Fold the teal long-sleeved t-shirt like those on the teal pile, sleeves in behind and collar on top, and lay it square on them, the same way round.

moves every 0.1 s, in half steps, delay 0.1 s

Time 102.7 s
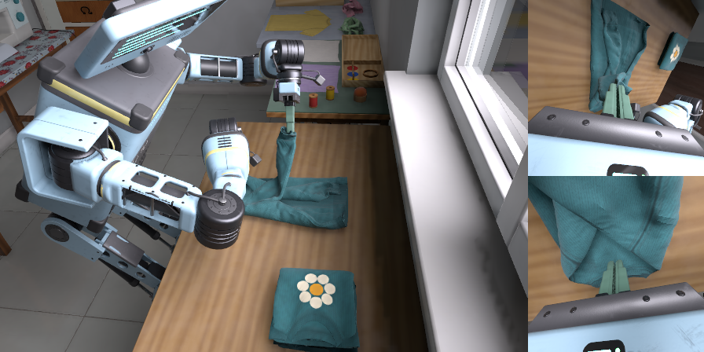C537 R465691478500600498486498401002e467641403 L508651496497584445487445417002e481644585

R498504481499500502540
R495504473500500500540
R496504471500500500540
R496504471499500502540
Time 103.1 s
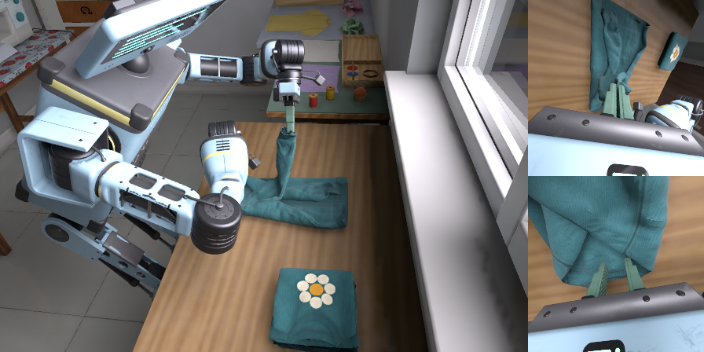C537 R464691473500600498486498401044e465640398 L508651496497584445487445417002e481644585

R496504471499500502532
R495504478
hold
hold
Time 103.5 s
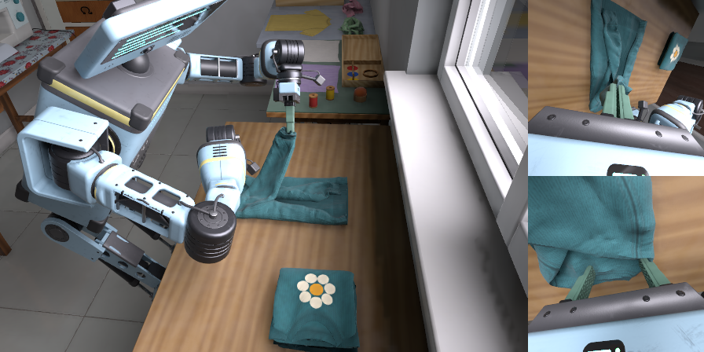C537 R463691469500600498486498401076e464640393 L508651496497584445487445417002e481644585

hold
hold
R499502497
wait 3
R498504499 L498502504
L498506508499500502500
L497510516496500503500
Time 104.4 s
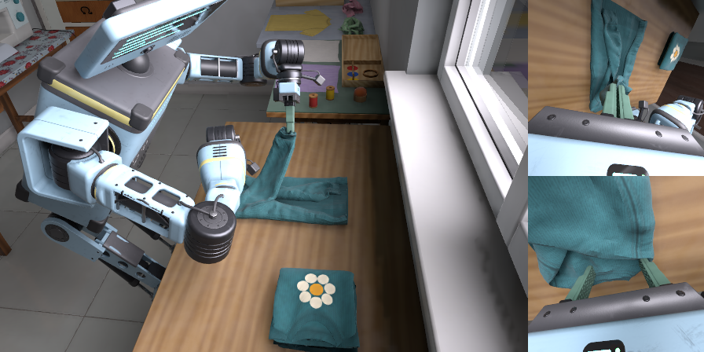C537 R463691469500600498486498401076e464640393 L508652496497584445487445417002e480645586

L496516522496500503500
L493522530496502505500
L491526533493502506500
L491530533493500506500
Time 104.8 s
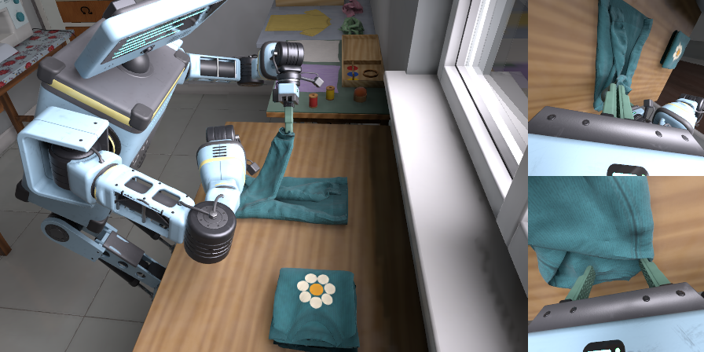C537 R463691469500600498486498401076e464640393 L507656502494582443488442419002e475648592

L491530533493500506500
L491532533494502504500
L491534533495502502500
L493534530493500501500
